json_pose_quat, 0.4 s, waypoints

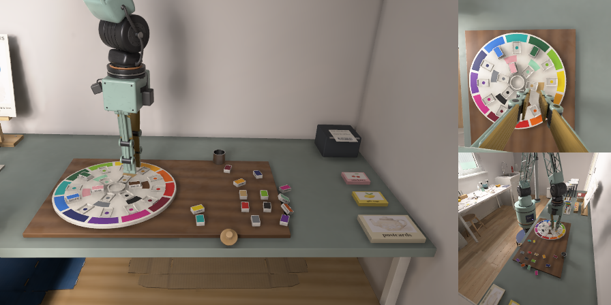R 639 36 76, -1 2 -100, 85 52 0, 26. Base. Camera 68 -699 566, 72 53 -45, 61 -79 5
{"arm": {"position": [0.639, 0.036, 0.076], "rotation": [0.008, -0.489, -0.872, -0.004], "gripper": 0.026}, "base": [0.000, 0.000, 0.000]}

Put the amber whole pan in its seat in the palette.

{"arm": {"position": [0.735, -0.082, 0.076], "rotation": [-0.002, -0.334, -0.943, 0.001]}}
